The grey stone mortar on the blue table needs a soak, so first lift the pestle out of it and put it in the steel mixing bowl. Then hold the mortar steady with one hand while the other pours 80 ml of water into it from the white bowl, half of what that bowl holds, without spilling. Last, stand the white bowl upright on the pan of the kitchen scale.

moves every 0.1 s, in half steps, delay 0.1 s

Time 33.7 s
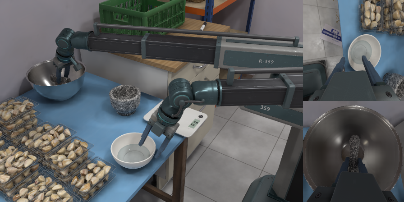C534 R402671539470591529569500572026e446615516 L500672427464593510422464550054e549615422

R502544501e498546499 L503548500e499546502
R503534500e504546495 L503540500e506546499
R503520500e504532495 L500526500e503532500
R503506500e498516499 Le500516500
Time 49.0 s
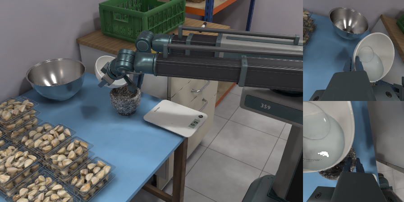C534 R486671521482597518575502566014e522610503 L453652504453567558551467579012e508610463

L503490500502502501500
L502490501502502501500
L502490501502502501500
L503490500500502503500
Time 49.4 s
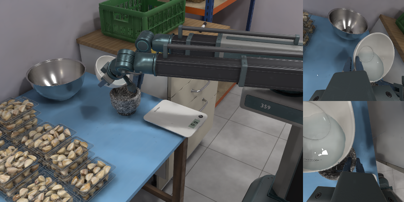C534 R486671521482597518575502566014e522610503 L453652504453566559553468579012e508610463

L503490500500502503500
L502490501502502501500
L502490501502502501500
L500490500502502501500
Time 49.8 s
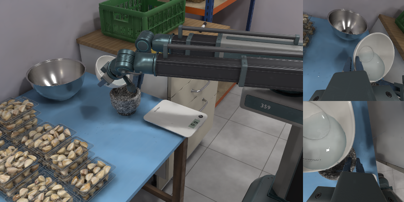C534 R486671521482597518575502566014e522610503 L453651504453566559554469578012e508610463

L503490500502502501500
L503490500500502503500
L503492500500502503500
L502492501502502501500
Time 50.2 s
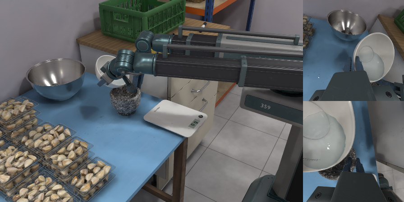C534 R486671521482597518575502566014e522610503 L452651504453565559556471577012e508610463

L502490501502502501500
L502490501500502503500
L502490501500502503500
L502490501502502501500
